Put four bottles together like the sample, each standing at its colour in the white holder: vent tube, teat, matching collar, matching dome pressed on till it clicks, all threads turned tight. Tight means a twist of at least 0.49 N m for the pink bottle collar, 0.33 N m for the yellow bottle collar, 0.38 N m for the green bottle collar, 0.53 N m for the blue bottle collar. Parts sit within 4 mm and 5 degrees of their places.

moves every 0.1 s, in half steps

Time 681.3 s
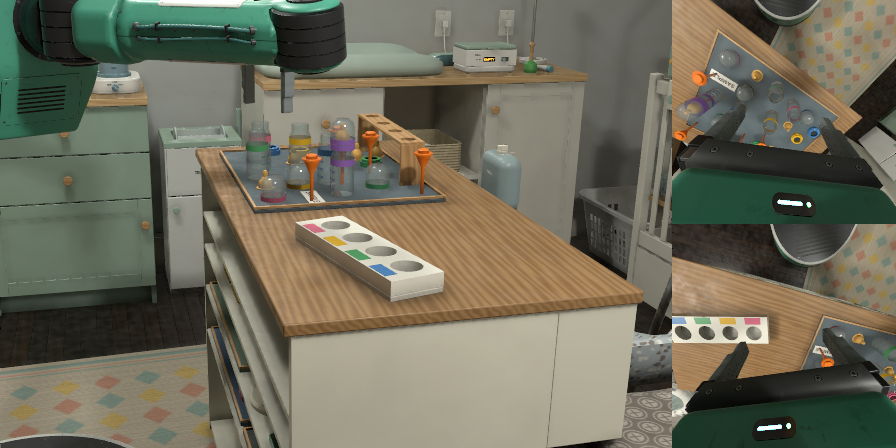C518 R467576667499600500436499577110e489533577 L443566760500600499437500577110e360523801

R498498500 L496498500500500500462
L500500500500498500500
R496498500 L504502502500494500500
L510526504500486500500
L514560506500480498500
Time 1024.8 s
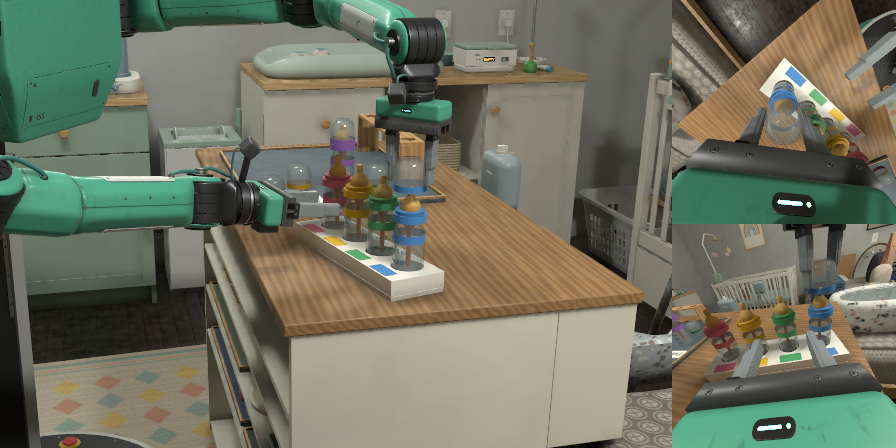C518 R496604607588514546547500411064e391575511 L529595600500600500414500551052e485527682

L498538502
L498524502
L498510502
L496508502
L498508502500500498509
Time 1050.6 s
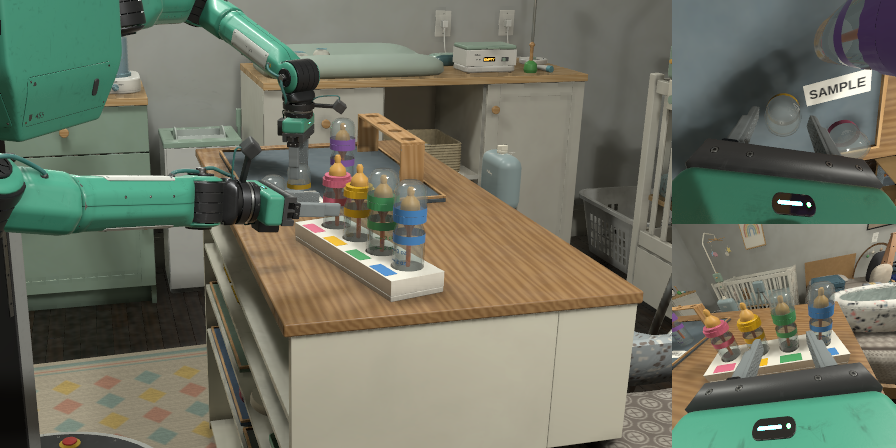C518 R497604607588514546547500411064e391575511 L477629745500600500481500402072e414538804

L498522498
L498516498
L498510500
hold
hold
hold
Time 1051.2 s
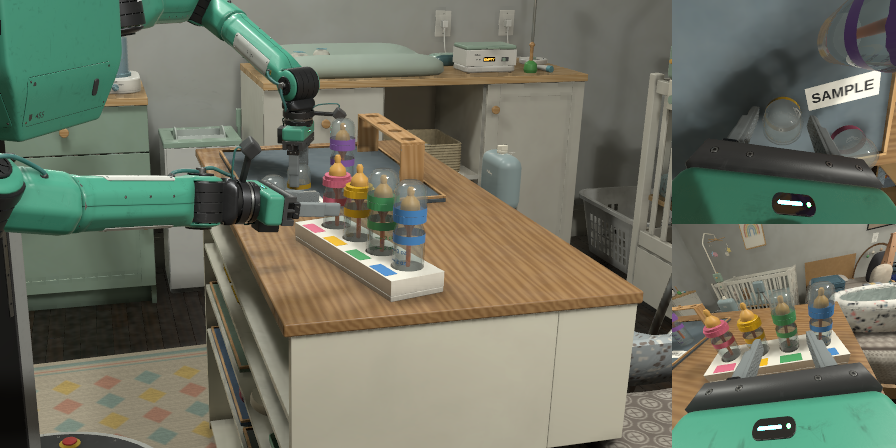C518 R497604607588514546547500411064e391575511 L477632745500600500481500402072e416537803

L498496498500500500478
hold
hold
hold
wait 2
L498496500
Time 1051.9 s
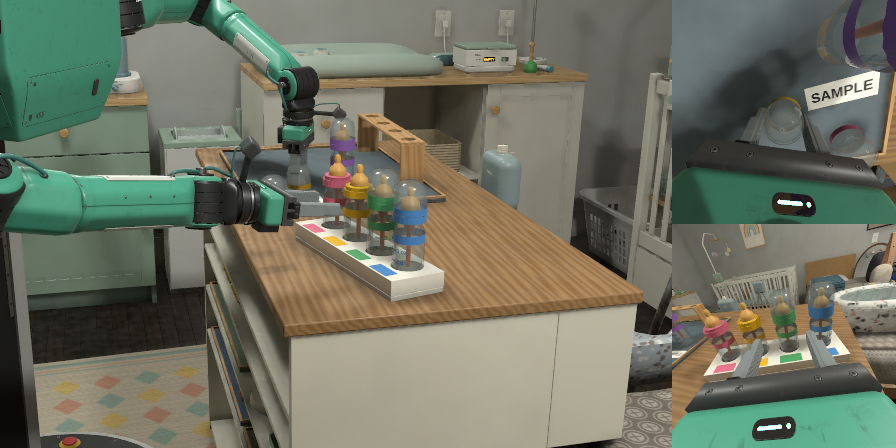C518 R497604607588514546547500411064e391575511 L477632745500600500481500402052e416537803

L498494500
L498484498
L496468498e494494504
L502448484
L508432458500502500500
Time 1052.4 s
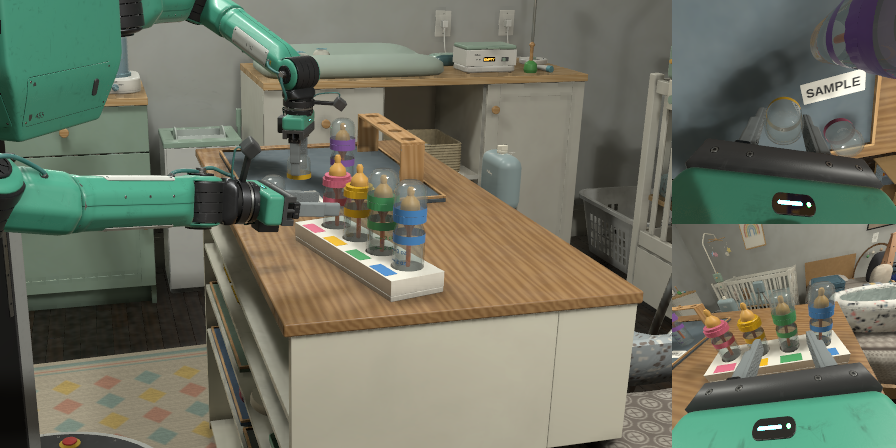C518 R496604607588514546547500411064e391575511 L478624743500600499481499402052e414536804

L520430428500506500500
L526442408500508500500
L528452398500510500500
L528456396500510500500
L526456396500510500500
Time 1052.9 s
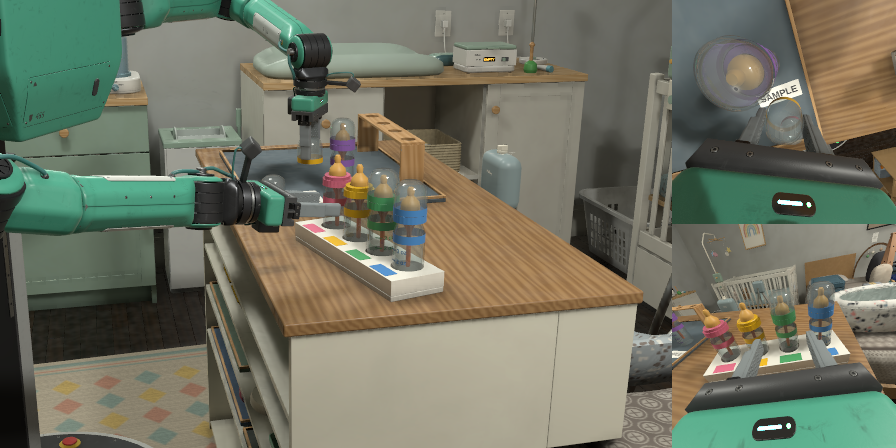C518 R497604607588514546547500411064e391575511 L485611719500600500473500404052e434533796

L528456394500510498500
L528458394500510500500e598470432
L528456394498510500500e592466426
L528456396498510500500
L526456396500508500500
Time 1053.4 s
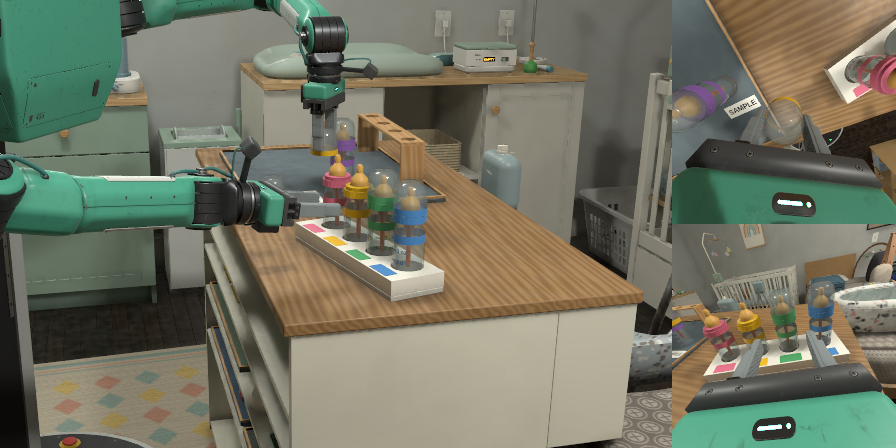C518 R497604607588514546546500411064e391575511 L493600692500600500465500406052e458526779

L526456396500508498500
L526458396498510498500
L528460396498510500500e562470404
L528466394500510500500
L528474392500510500500
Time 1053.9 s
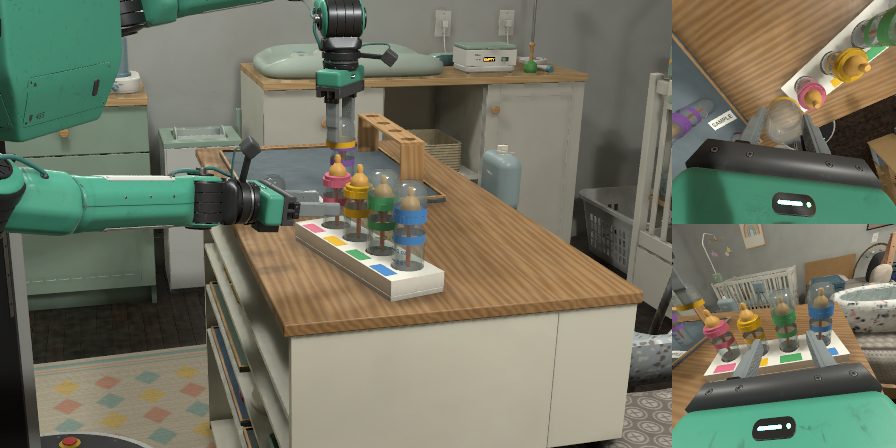C518 R497604607588514546546500411064e391575511 L501590664500600500457500410052e475519755

L528484390498510500500
L528492394498510500500
L528498398500510498500
L522498414500508498500
L514498438
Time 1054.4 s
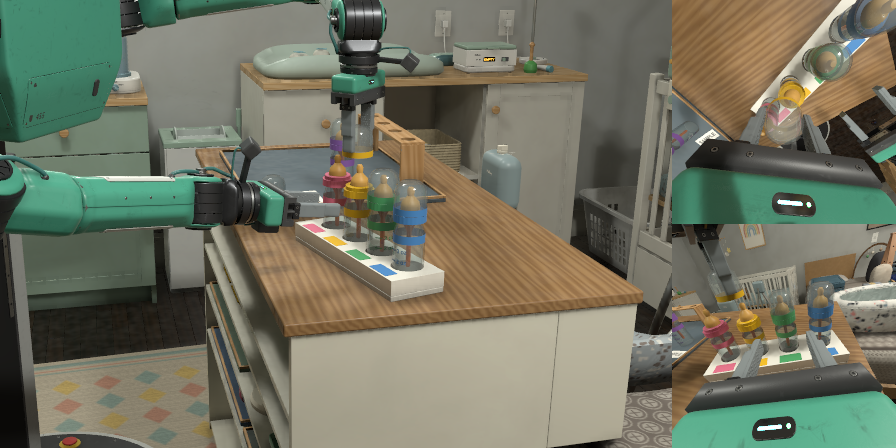C518 R497604607588514546546500411064e391575511 L508589639500600500450500413052e485519730

L508498466498504500500
L502498488
L500498500
hold
hold
hold
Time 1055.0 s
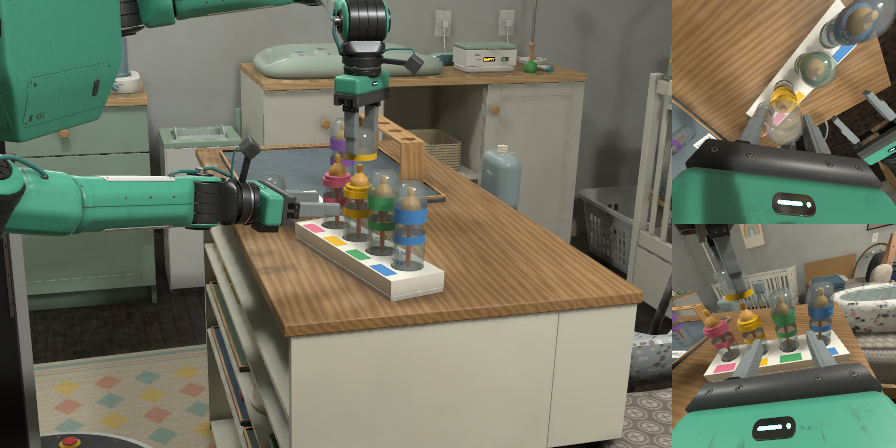C518 R496604607588514546547500411064e391575511 L509589636500600500449499414052e486519725

hold
L498500504
hold
hold
hold
L494514502500500500496
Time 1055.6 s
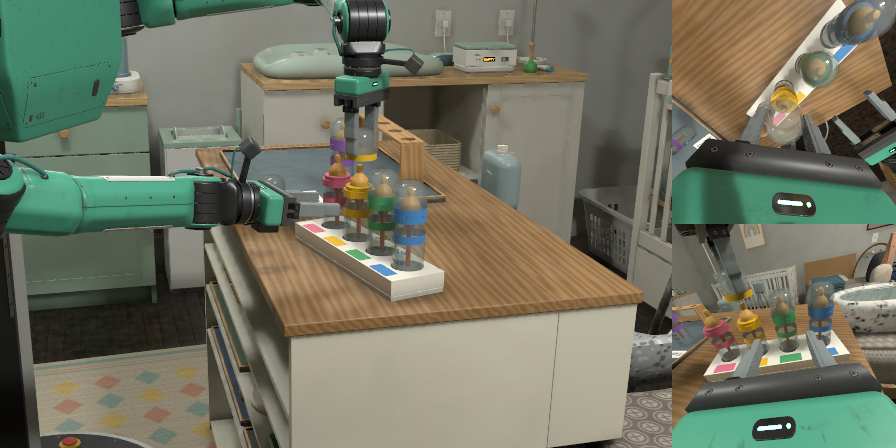C518 R496604607588514546547500411064e391575511 L509589636500600500449499414052e486519726

L492530502500500500509
L494546502e504516490
L498548500e504518488
L498536500500500498509
L498520500500500498509
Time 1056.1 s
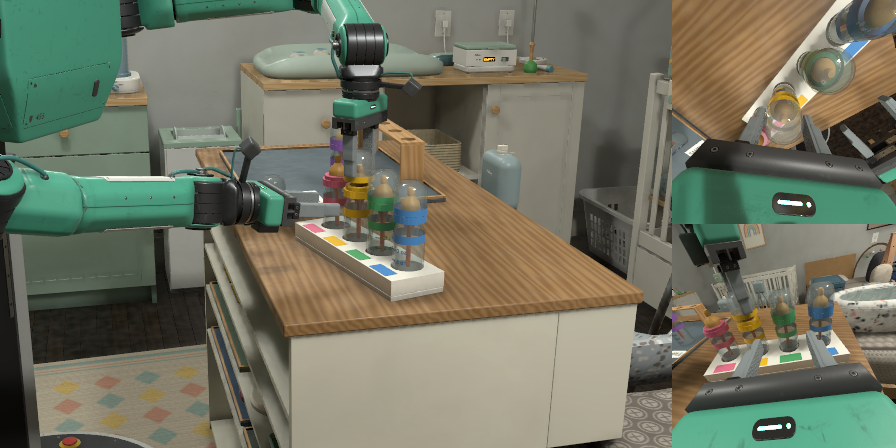C518 R496604607588514546547500411064e391575511 L509599636500600500449500414053e486523725

L498510500500500500509
L498508502
L498508502500500500509
L498508500
L498508500
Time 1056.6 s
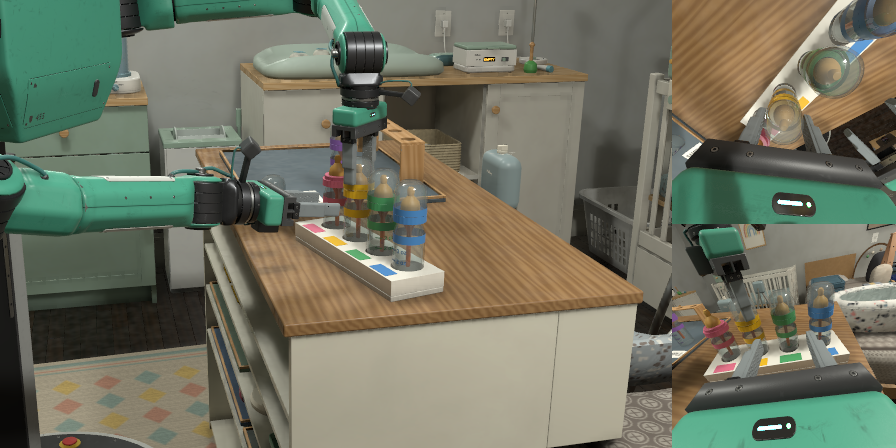C518 R496604607588514546547500411064e391575511 L509603636500600500449500414053e487525724

L498506500500500500509
hold
L498506502500500500509
hold
hold
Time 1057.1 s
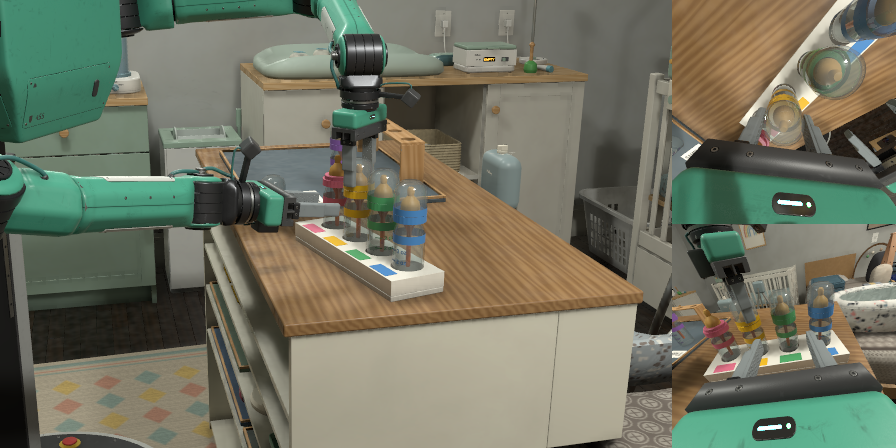C518 R496604607588514546547500411064e391575511 L509603636500600500449500414053e487525724

L498502502500500500512
hold
hold
hold
L496488500
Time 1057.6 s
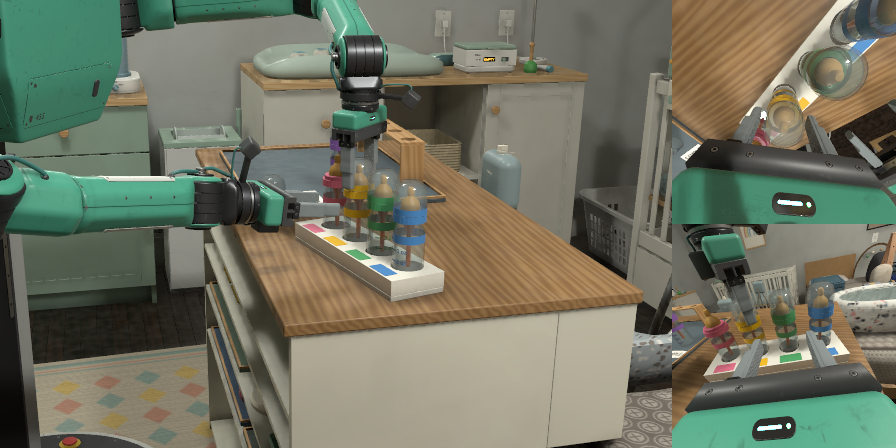C518 R496604607588514546547500411064e391575511 L508604636500600500449500414065e487525724

L498476500
L498460500
L498446500
L496446500
L496458500
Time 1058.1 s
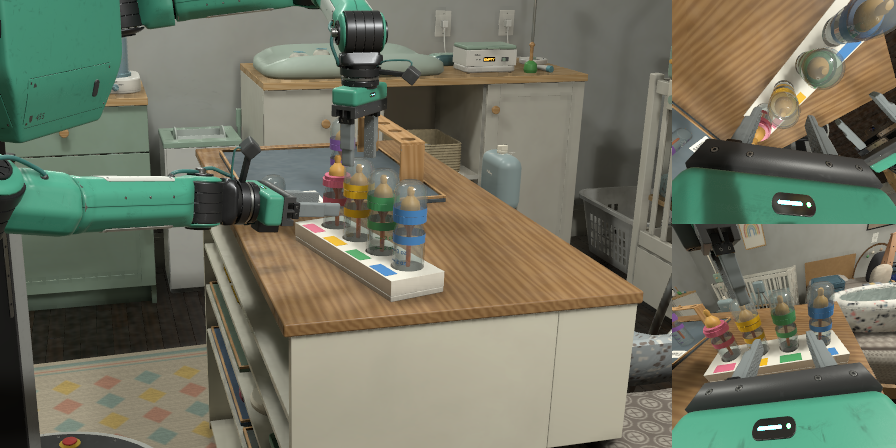C518 R496604607588514546547500411064e391575511 L508593636500600500449500414065e486521725

L498474500
hold
hold
hold
L498498502500500500460
L498498502500500500460
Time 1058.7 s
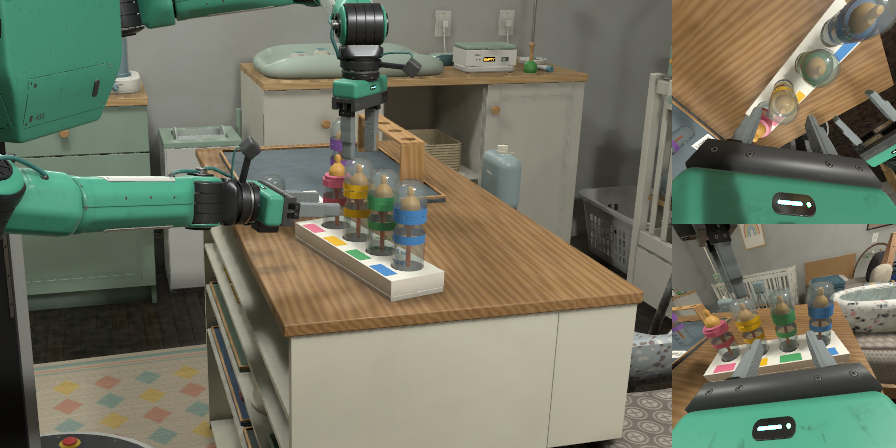C518 R496604607588514546547500411064e391575511 L508591636500600500449500414065e486519725

L498498502500500500460
L498498500500500500460
L498498500500500500475
hold
hold
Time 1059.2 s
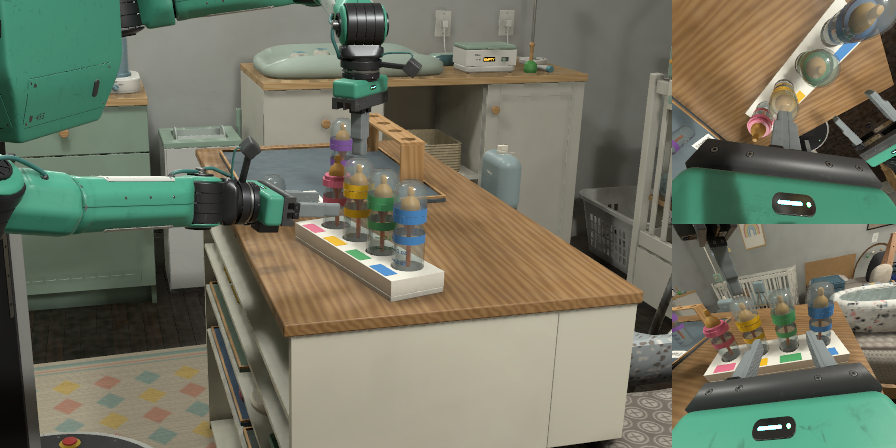C518 R496604607588514546547500411064e391575511 L509591636500600500449500414000e486519725

hold
L496500502
L498502502
L498506502
L498506500
L498506500
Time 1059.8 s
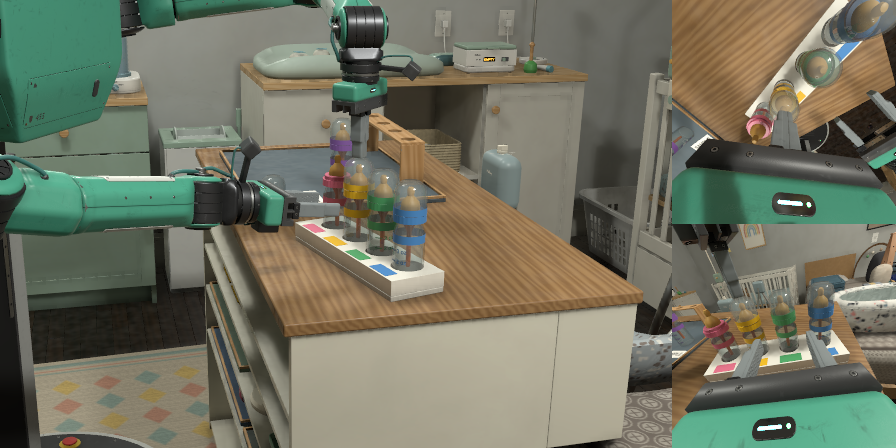C518 R496604607588514546547500411064e391575511 L508592636500600500449500414000e486520725

L498508500
L498512500
L498516502
L498522502
L498528502
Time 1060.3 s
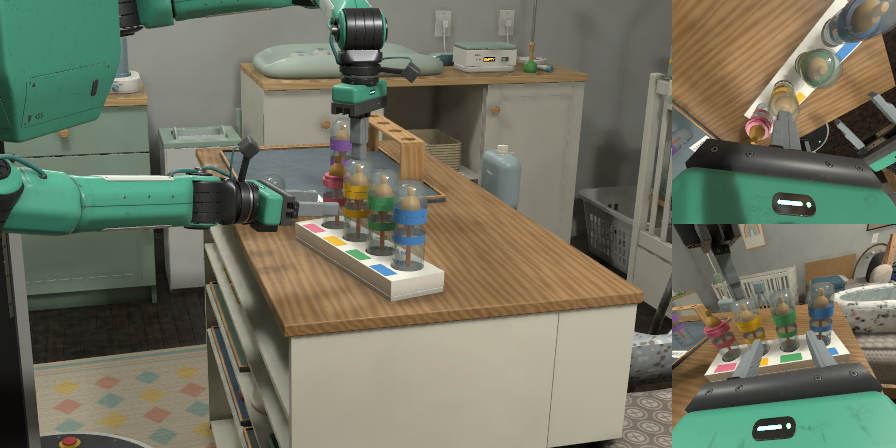C518 R496604607588514546547500412064e391575511 L508593636500600499449500414000e486521725

L498532502
hold
L498524504
L498512504
L498500502
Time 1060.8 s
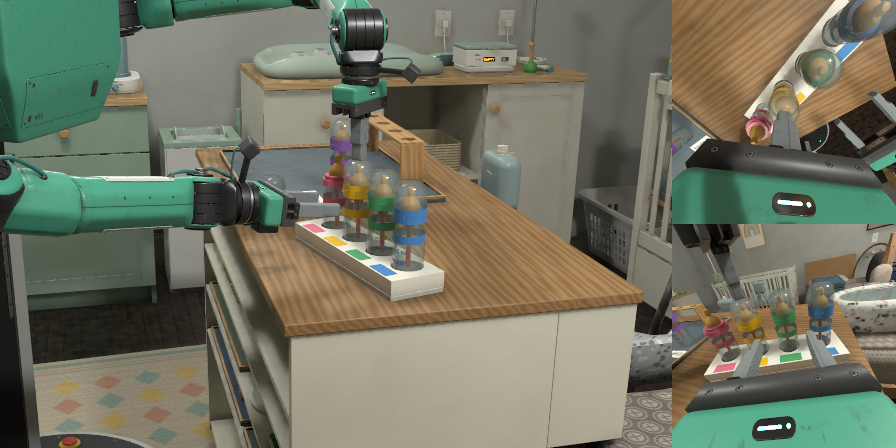C518 R496604607588514546547500411064e391575511 L509593636500600500449500414000e486521725

L498488502
L496482502
hold
L496492502
hold
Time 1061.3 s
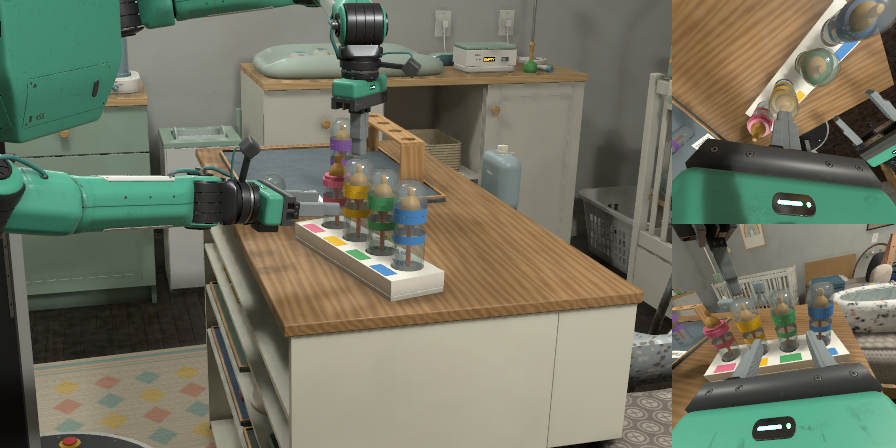C518 R496604607588514546547500411064e391575510 L508591636500600500449500414000e486520726

hold
hold
L494482508500500500540
L486468520500500498540e494480516
L472480548500500498540
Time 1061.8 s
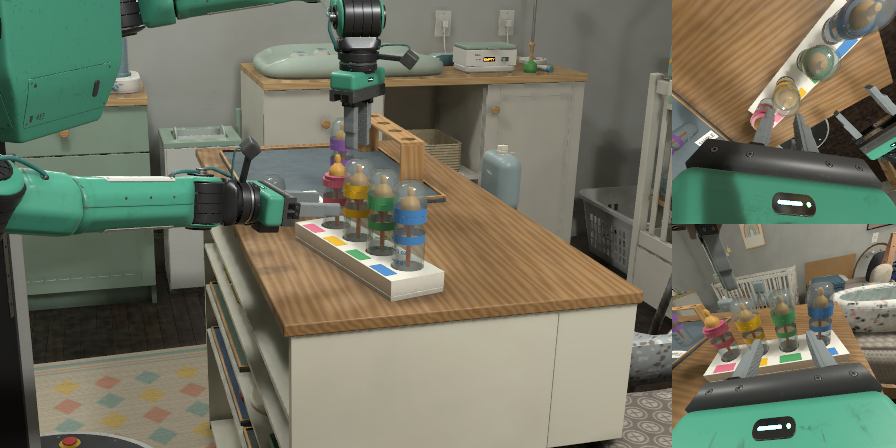C518 R497604607588514546547500412064e391575511 L507587639500600500449500414041e485518728

L460508574500500500540
L454528592500500500524
L452534594
L450536594
L448538594e462516584
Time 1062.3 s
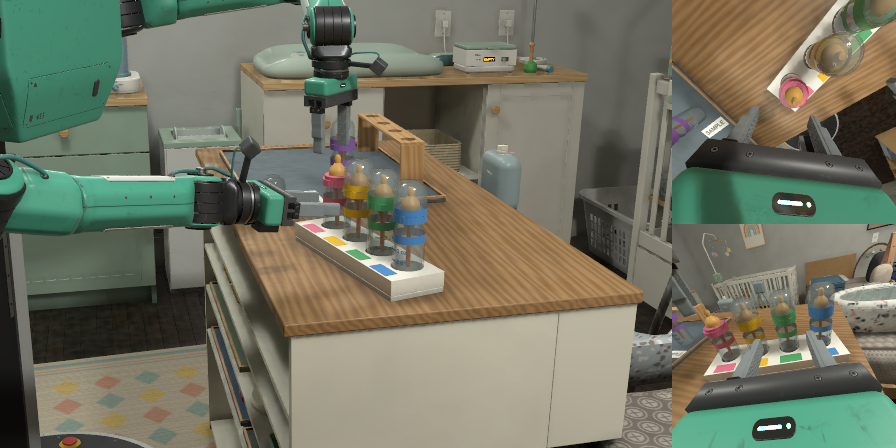C518 R496604607588514546547500412064e391575511 L495595662500600500449500414072e478521750

L448536592
L448536592
L450536594
L450536594
L450536594
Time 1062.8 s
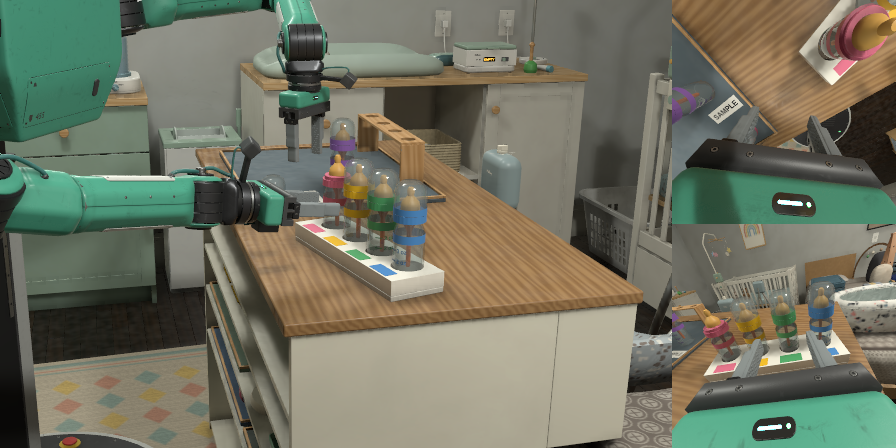C518 R497604607588514546547500412064e391575511 L482605686500600499449499414072e464526773

L448536594
L448536592502498500500
L450536592
L450534590
L454530582
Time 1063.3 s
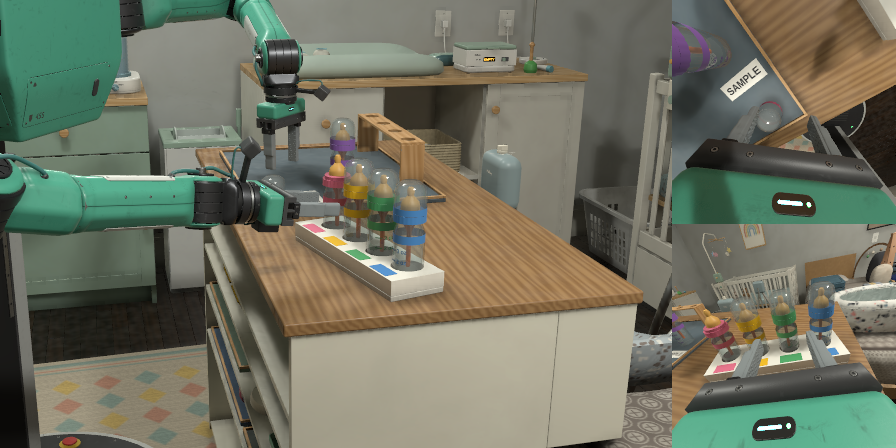C518 R497604607588514546547500412064e391575511 L469614710500600499449499414072e440533793

L464524562
L476516540
L488506518
hold
hold
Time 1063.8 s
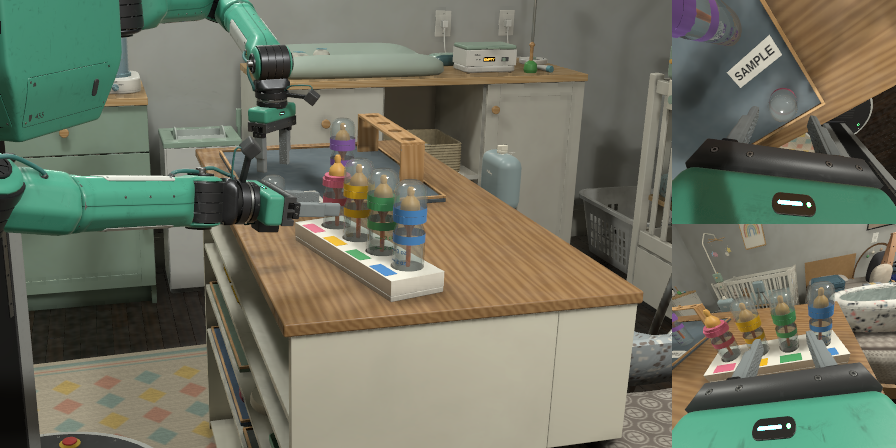C518 R497604607588514546547500411064e391575511 L465617718500600499449500414072e428535799

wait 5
L498498498
hold
hold
hold
L494512502
L494526502
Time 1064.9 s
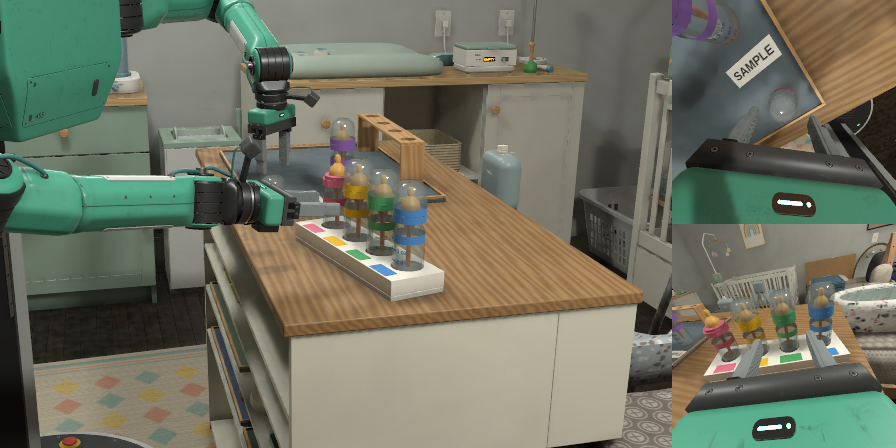C518 R497604607588514546547500411064e391575511 L465618718500600499449500414072e428535799

L494542502
L496548500
L498542500
L498532500
L498524498
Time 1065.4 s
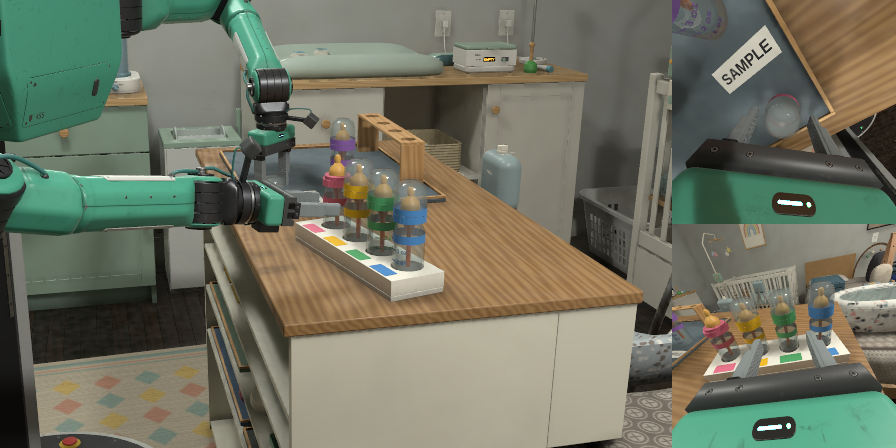C518 R497604607588514546547500411064e391575511 L464630718500600500449500414072e432536797

L498518498
L498510500
hold
L498498498500502500500
hold
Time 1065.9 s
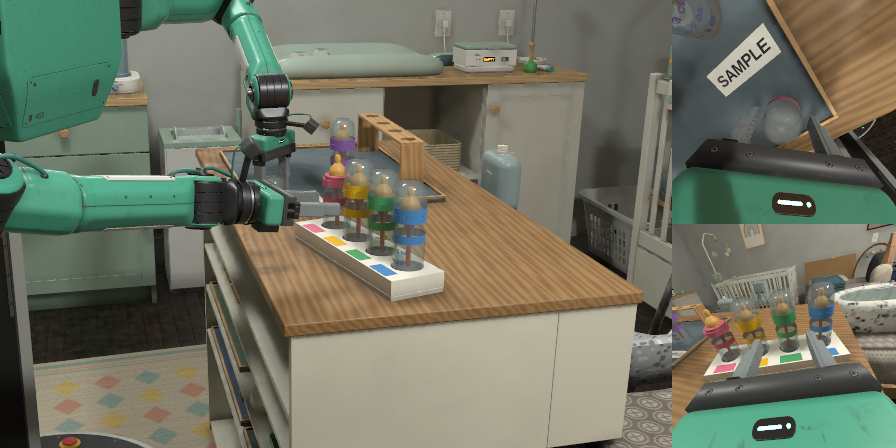C518 R497604607588514546547500411064e391575511 L464632718500600500449500414072e434536796

hold
L498498500500500500478
hold
hold
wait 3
L498496498
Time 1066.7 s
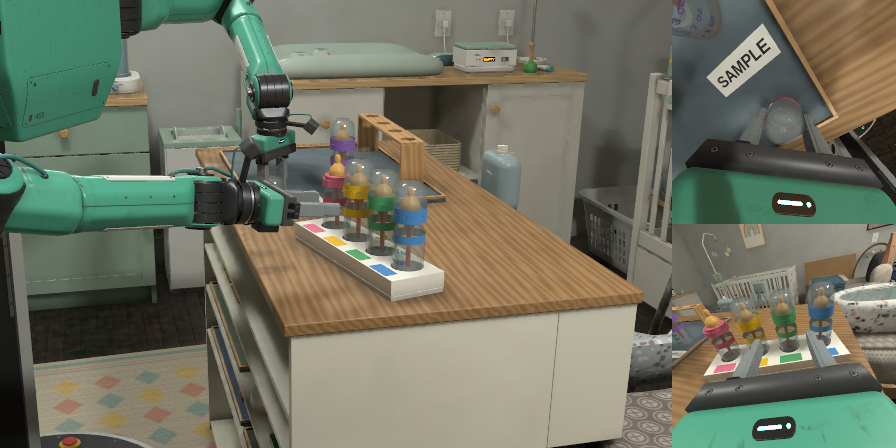C518 R497604607588514546547500411064e391575511 L464632718500600499449499414052e434536796

L498494498
L498490498
L498476498
L502460492
L512444472500504500500
